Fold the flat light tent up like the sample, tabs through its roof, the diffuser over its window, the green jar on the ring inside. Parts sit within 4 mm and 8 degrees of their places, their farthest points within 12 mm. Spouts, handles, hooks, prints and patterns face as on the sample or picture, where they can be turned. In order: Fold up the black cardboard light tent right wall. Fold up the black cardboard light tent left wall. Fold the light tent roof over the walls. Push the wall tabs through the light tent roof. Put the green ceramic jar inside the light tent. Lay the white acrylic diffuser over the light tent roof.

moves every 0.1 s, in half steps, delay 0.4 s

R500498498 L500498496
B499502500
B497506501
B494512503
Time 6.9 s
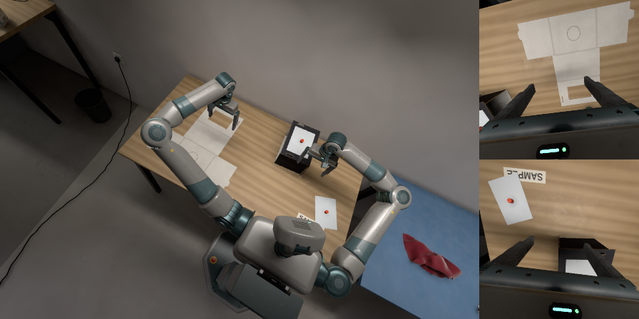C564 R623753368500600500414500551128e688706318 L505735419500600500414500551128e445674359

B491518504
L496498498 B488524505
B486529507
B483534508
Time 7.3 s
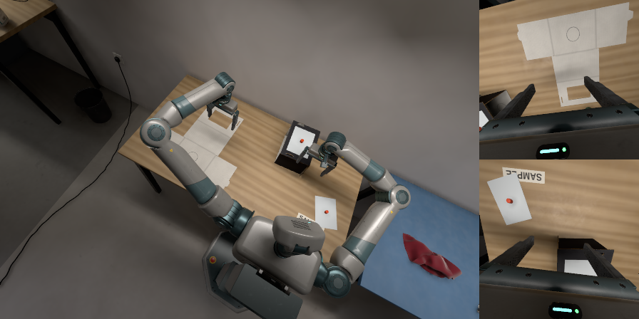C564 R621754369500600500414500551128e687706318 L504735419500600500414500551128e444675359

B480539509
R500498496 B478543509
B476547510
B474552512
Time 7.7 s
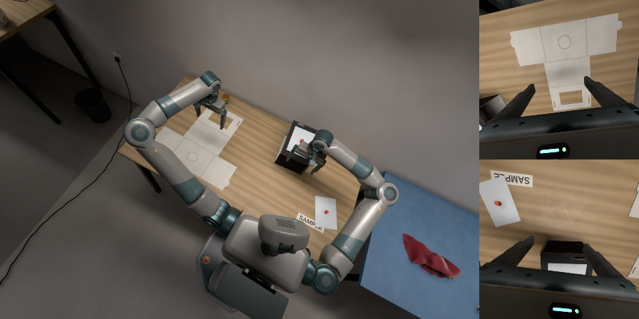C564 R606753371500600500413500549128e674706321 L488735419500600500413500549128e431675357

B472555513
B471558513
B470560513
B469562514
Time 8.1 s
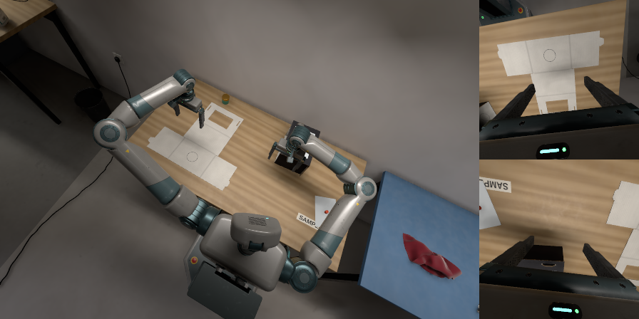C564 R581753373500600500412500547128e652706325 L461735418500600500411500546128e407675355

B468563514
B467564514
B467564515
B467564515
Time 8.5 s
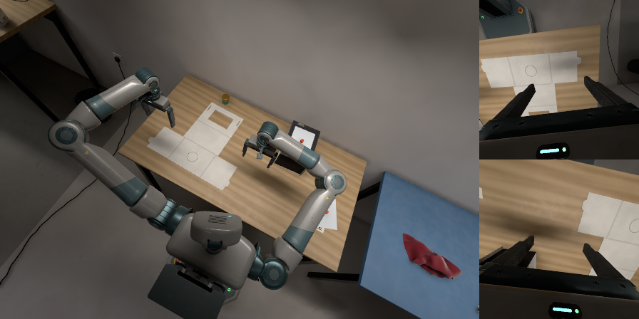C564 R547753376500600500410500543128e621706331 L425735415500600500410500543128e375675351

B468563514
B469562514
B470560514
B470558513
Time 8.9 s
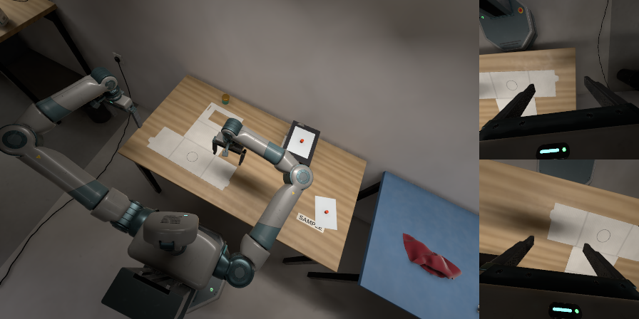C564 R510753377500600500408500539128e586706335 L386735411500600500408500539128e340675344

B472555512
B474551511
B476547511
B478543510
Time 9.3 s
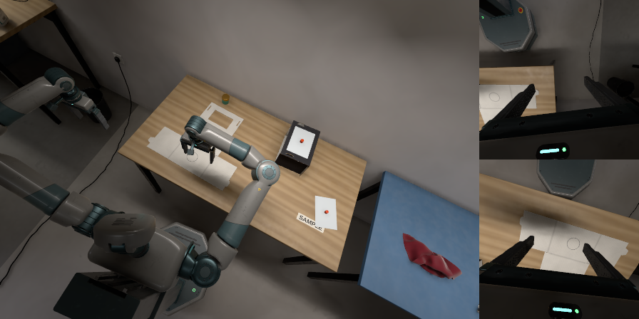C564 R479753377500600500407501536128e552706338 L354735406500600500406500535128e305674336

B481539509
B483534508
B486529506
B488523505
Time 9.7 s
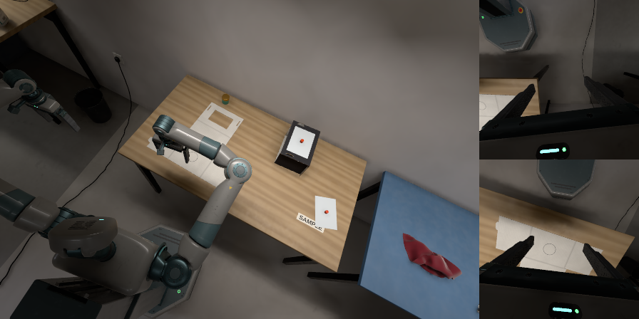C564 R446753375501600500405501532128e523706339 L320735399500600500405500531128e277674329

B491517504
B494512503
hold
hold
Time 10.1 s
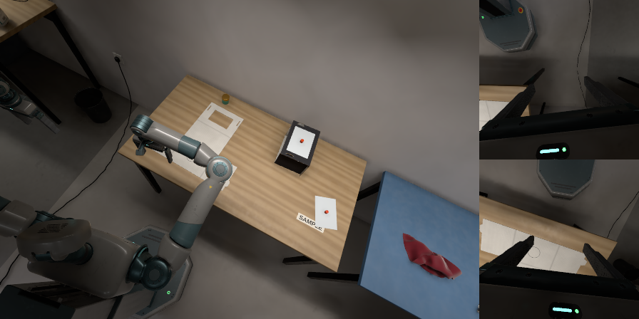C564 R427753373501600500405501530128e504706339 L301735395500600500404501529128e258674323

hold
hold
hold
hold
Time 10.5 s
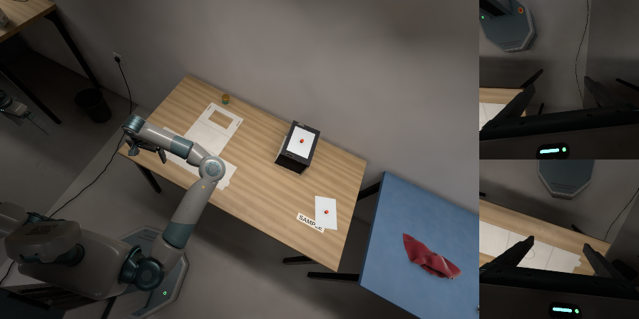C564 R421753373501600500404501529128e497706339 L295735394500600500404500529128e252674321

hold
L502496498
L500496500502500500500
L496496502504498498500
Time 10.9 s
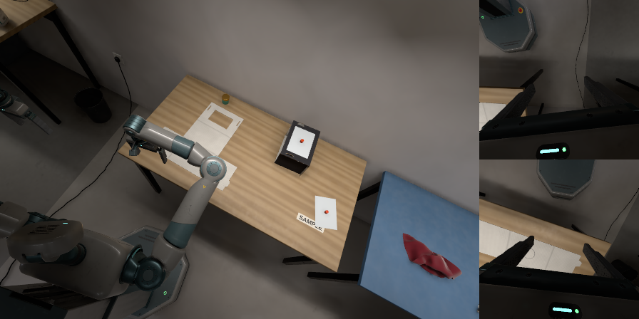C564 R422753373500600500404500529128e497706339 L296735394500600500404500529128e252674321

L492496504506498496500
L490496506508498496500e488510492
L488496508510498494500e488510488
L486496510510496494500e486512486
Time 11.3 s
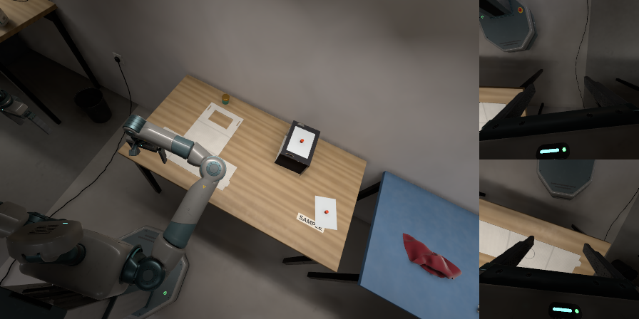C564 R422753373500600500404500529128e497706339 L295735394500600500404500529128e251674321

L484496512512496492500e482518485
R502498498 L482496515514496492500e480522485
L482496515516496492500e478526483
L479494517516496490500e477528481
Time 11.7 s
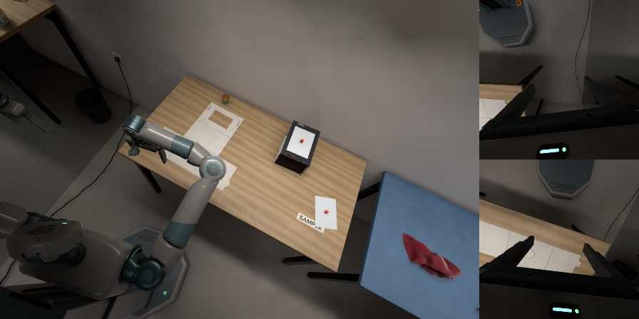C564 R422753373500600500404500529128e497706339 L293735396503600505404502527128e249676319

L481494519518496491500e477532481
L479494523520496489500e475536481
L479496525520496489500e474542483
L481494529522498489500e474544485
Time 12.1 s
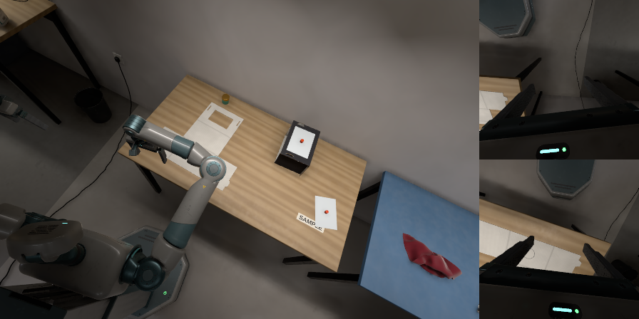C564 R422753373500600500404500529128e497706339 L290734399508599514403504525128e245680315

L483494531522498489500e474550487
L487494534524498487500e476550487
L489492536524498487500e476554489
L493490540526498485500e478558493
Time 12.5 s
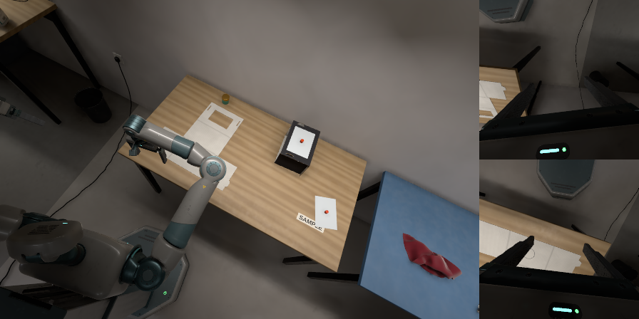C564 R422753373500600500404500529128e497706339 L286734403515595526403509523128e241687311

L497488542528498485500e480562497
L501486544528500485500
L507484546528502487500
L515480548528502487500
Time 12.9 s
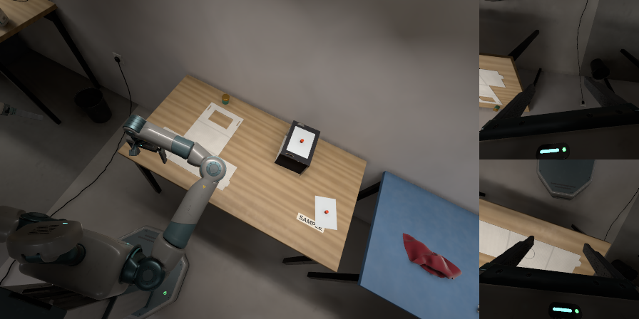C564 R422753373500600500404500529128e497706339 L283733409521590538404513524128e236696309

L520476551530502485500e493566522
L528468553532504485500e497570530
L534462553532506485500e501570536
L542456553534506487500e505562542
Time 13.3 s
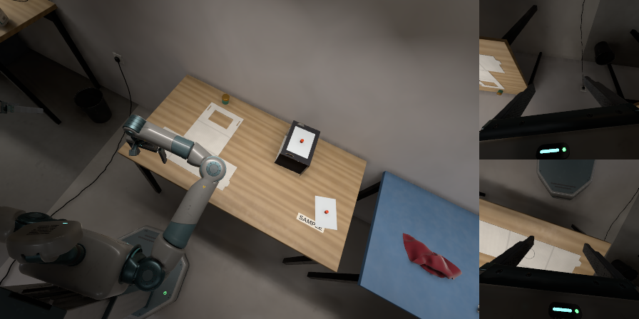C564 R422753373500600500404500529128e497706339 L283731419530578554405518527128e233707308

L550450554534508487500
L558440552536508487500
L565434550536510489500e518548555
Re496500502 L573424546536510489500e524540561
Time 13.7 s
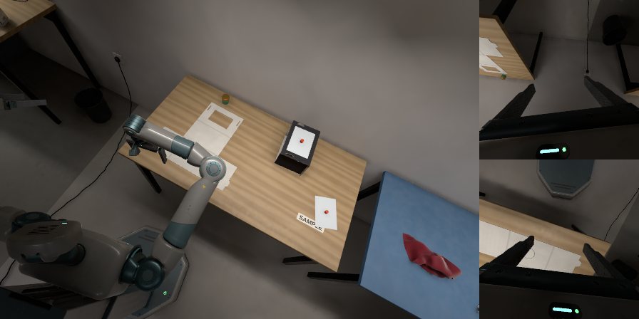C564 R422753373500600500404500529128e497706339 L287727427538566565408521532128e232719312

L579420544538512493500e526532565
L591424543546516507500e530524565
L603446543557520532500e530516563
L605482537564522556500e526508551
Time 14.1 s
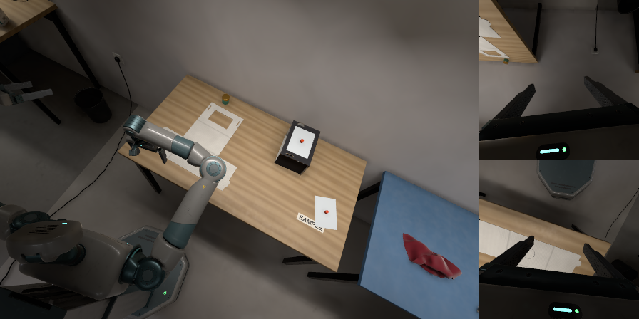C564 R422753373500600500404500529128e497706339 L298716438547545576412519543128e234728320

L601510529568522574500e521504541
L597530519570522582500e519504533
L598538515570524580500e517502531
L607530521570526572500e525502541
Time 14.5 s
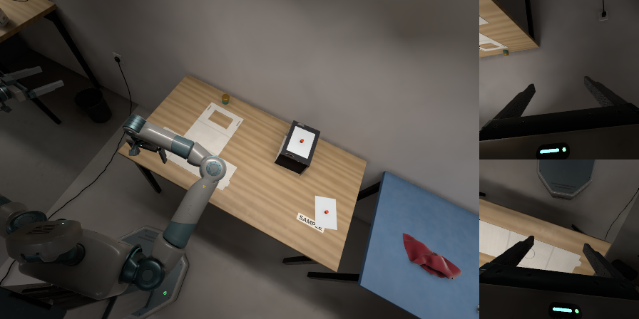C564 R422753373500600500404501529128e497705339 L314705447552527581416496554128e239733332

L617518530568526560500e534502553
L627510530568528554500e548504565
L635508520569530550500e550502566
L642506508571532546500e552494566
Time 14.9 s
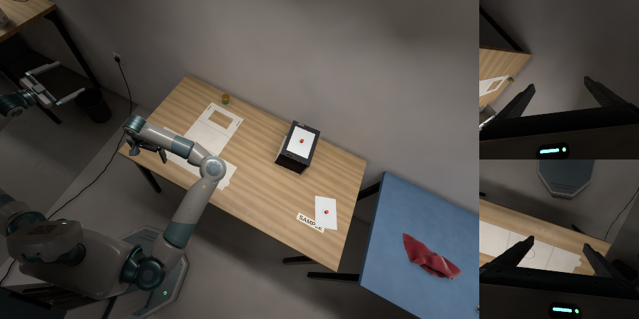C564 R422753373500600500404500529128e497706339 L332710451553517583441436550128e243733338

L642500502567532538500e560492568
L640490502561532530500e568488572
L634482500555532524500
L630484494551534520500
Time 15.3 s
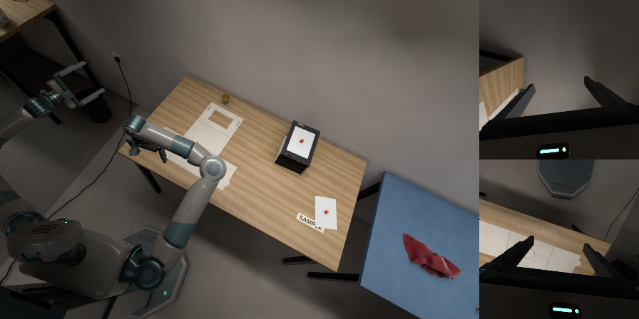C564 R422753373500600500404500529128e497705339 L352713457562504578472408527128e250733348

L625492484549534520500
L617500476545532519500
L611506469543532521500
L603512463541530521500
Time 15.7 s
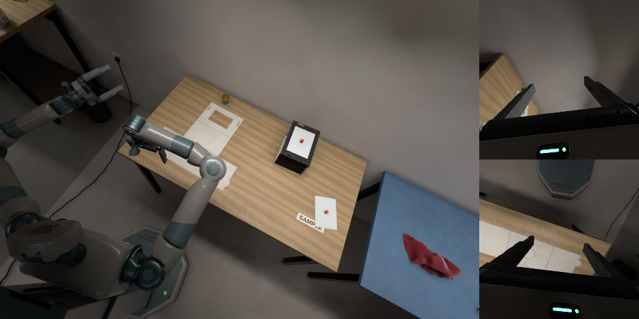C564 R422753373500600500404501529128e497705339 L379712458579489561496401488128e261731360

L593518461539530521500
L583524459535530521500
L573526458531528521500
L565528460529526521500
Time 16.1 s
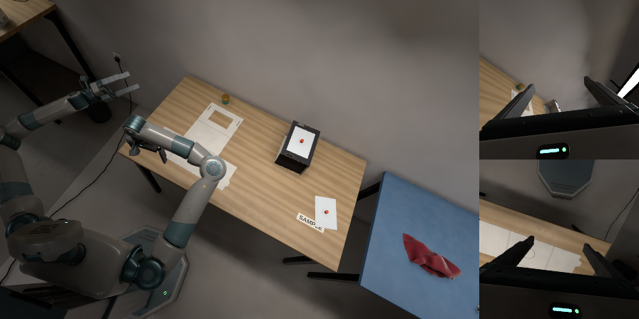C564 R422753373500600500404501529128e497706339 L400712454591485539502408460128e273727370

L557528462525524519500e555472524
L547526465524522517500
L539524469522520517500
L531524473518516515500
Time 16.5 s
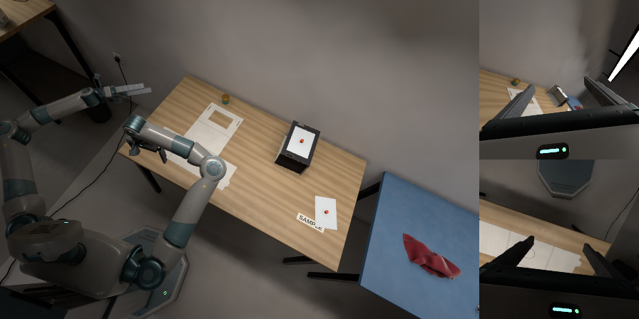C564 R422753373500600500404501529128e497705339 L415717447598491520505420441128e284723376

L525520477516514512500
L521518481512512510500
L514510484510510508500
L510506488
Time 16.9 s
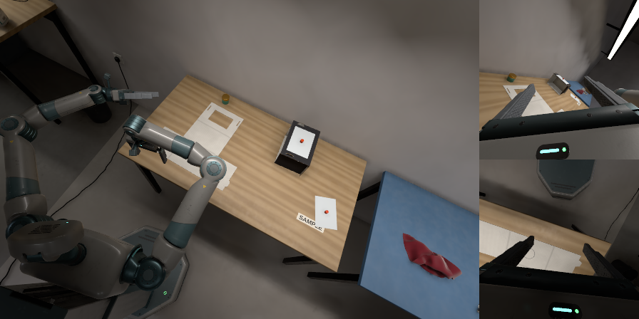C564 R422753373500600500404500529128e497706339 L423722442600500506504430429128e292719380

hold
hold
L502500496
hold
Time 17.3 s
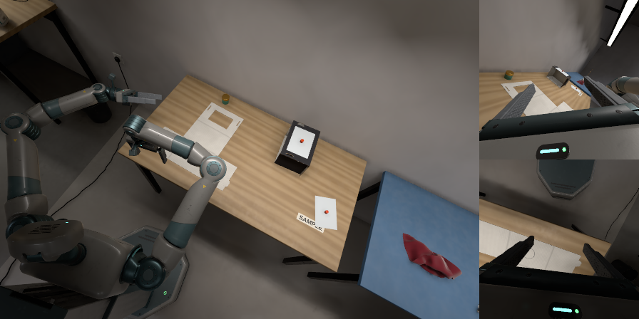C564 R422753373500600500404500529128e497706339 L426725439600505499503435424128e297717381

hold
hold
hold
hold
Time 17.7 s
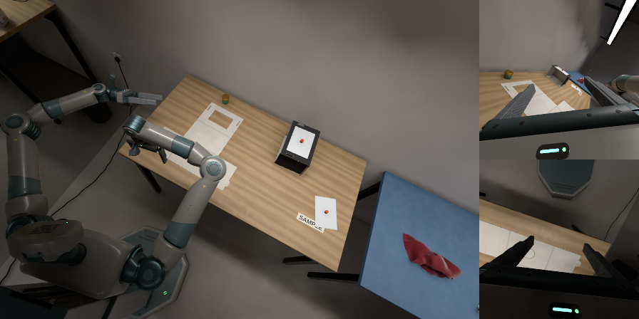C564 R422753373500600500404500529128e497706339 L427725439600506498502436423128e297716381

L502496496
L502494494
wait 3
R534508491500516500460e531486479 L494518490510508512460
R566518486500530500460e561484460 L488538484517516523460
R591524481500542500460e578494450 L487552480521522531460
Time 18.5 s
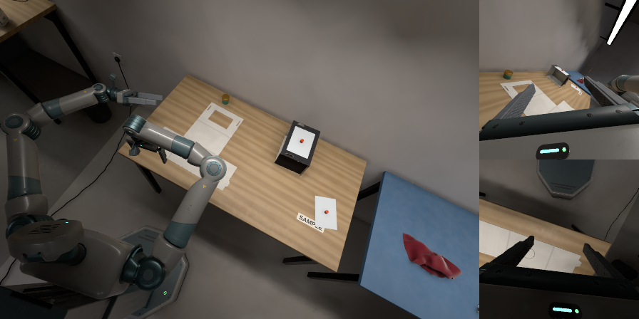C564 R422753373500600500404500529128e497706339 L427725438600506498502436424128e297716381

R595526481500544502469 L487554478523524533466
R591526483500544500500 L483554477523524533500
R587524483500544500500 L481552479523524533500
R583524482500544500500 L481550481523524533500e542464503
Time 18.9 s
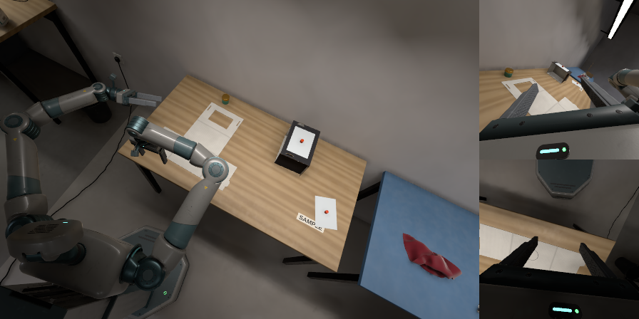C564 R427755372501600500407501537093e502704336 L426728437599512495503439421096e298714381

R583522482500544500500 L481548481523524533500
R585522483500544500500 L481548481523522533500
R583522484500544500500 L480548483523522535500
R581524484500544500500 L478548483523524535500
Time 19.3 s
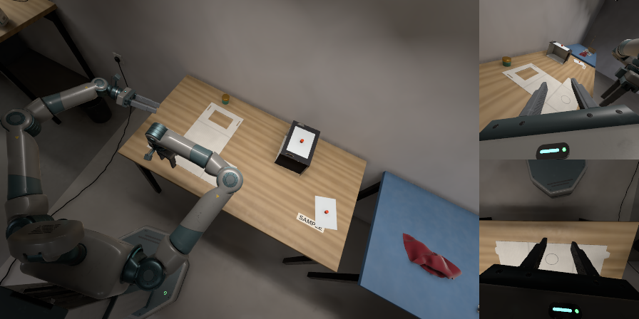C564 R443760369500600500420500561062e515706327 L423738434593532484501452412062e302709382

R579524482500542500500e548516447 L478548483523524533500
R581524482500542498500e544512447 L478548485523524533500
R581522484500544498500 L478546485523522533500
R579522484500544500500 L478544487523522533500
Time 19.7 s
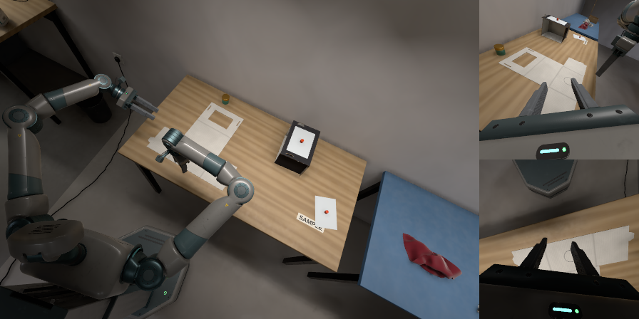C564 R458764367500600500440500580062e526709318 L419747431582553477497464407062e308702382

R579522484500544500500 L476544487523524533500
R579522484500544500500 L476546487523524533500
R579522484500544500500 L474546487521524533500e540488501
R581522484500544500500 L474544489523522533500e538488501
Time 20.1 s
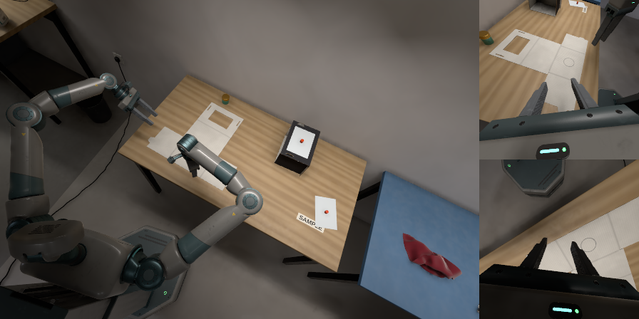C564 R472769364500600500464500593062e535712308 L416756429566571475489477403062e315697382

R581522484500544498500 L474544489523522533500e534496503
R583524484500544498500 L474544489523524533500e532500503
R585524485500544498500 L474544489523524533500e534498501
R585524483500544500500 L472546491523524533500e530502503
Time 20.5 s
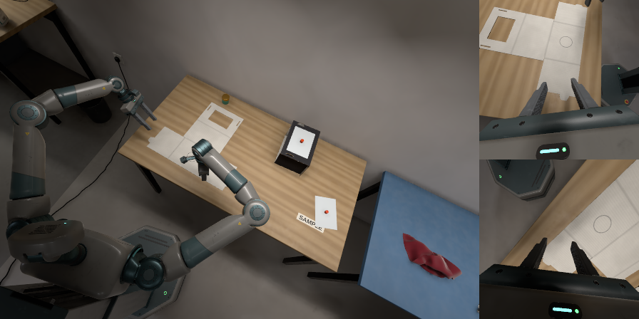C564 R487773362499600500491500600062e542715297 L412765427546586478478487403062e321693381

R587526483500542500500 L474546489523522533500e532502503
R589532483500542500500 L472554489523522533500e532508505
R585542485500540498500 L472560491521522531500e530520509
R558546488500528498500 L480560493515516520500
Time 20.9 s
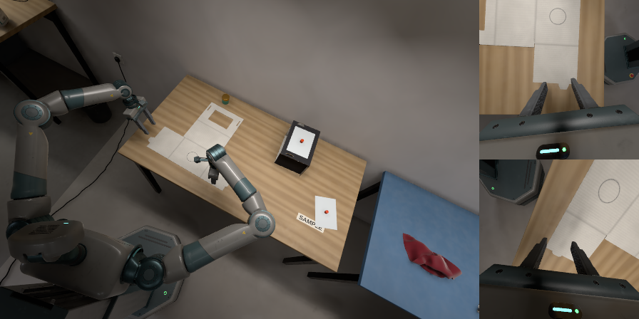C564 R502778359500600500518500598062e547718288 L407773425525596486466495406062e326691381

R530544493500516498500 L490550498508508510500
R506526498 L494530500
L496514498
R496500498
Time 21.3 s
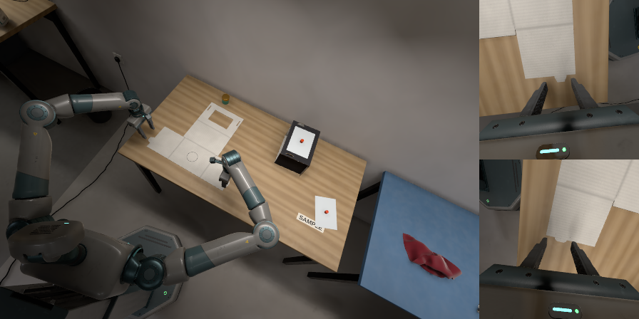C564 R518784356499600500543501590062e551722278 L403783424504600497454500411062e330692381

hold
R498498498
hold
hold
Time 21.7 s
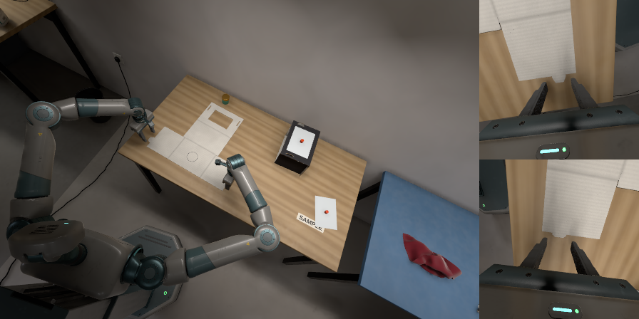C564 R522790356500600500549500587062e552725276 L402790424499600501451500413062e332695382

hold
hold
R496494498 L496498500
hold
L494498500
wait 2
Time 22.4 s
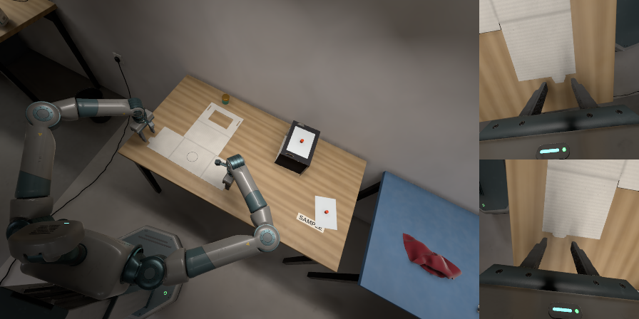C564 R522790356500600500549500587062e552725276 L402790423500600501451500413062e332695382

hold
R494524500 L498524498
R490546502 L498548498498500498500
R490548502 L498550498
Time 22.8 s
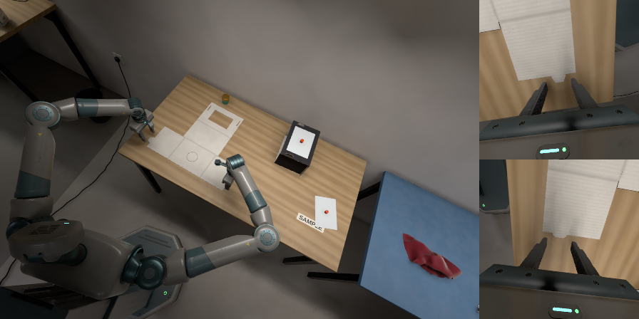C564 R521790356500600500549500587062e552725276 L401790424500600501451500413062e331695382

R494530504 L500532500
R494512502502500500500 L502512496
R492502500 L504502494
L504502494500500500500
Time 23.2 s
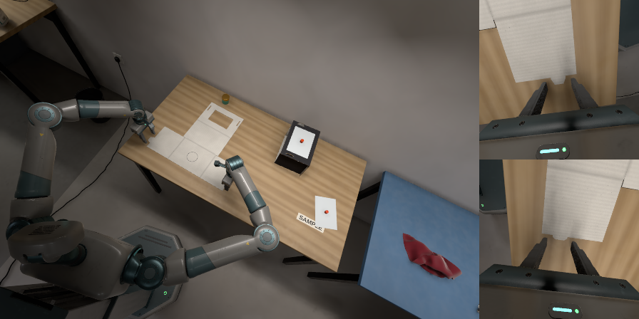C564 R521795356500600500549500587062e552726276 L401795423500600500451500413062e331697383

L502502496
hold
R498498500500500500469 L500502496500500500469
hold
